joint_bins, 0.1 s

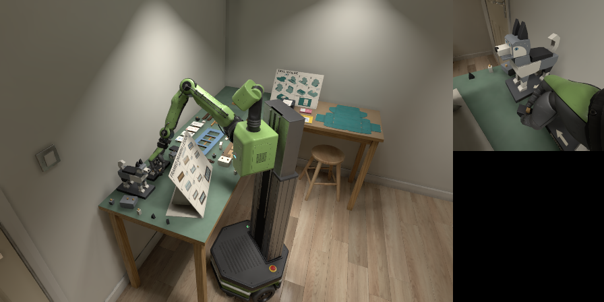R joints -41 132 114 0 153, 487 -264 77, -12 43 -90, 99 -4 -15, 6, tips 15 31 124, 16 59 125, 7 44 63, -10 42 56. Torso joints 591. Base. Camera 617 1009 1072, -32 -76 -57, -92 38 2

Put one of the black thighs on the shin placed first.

128 128 128 129 128 0 128 128 128 128 128 128 128 128 128 128 128 128 137 128 128 128
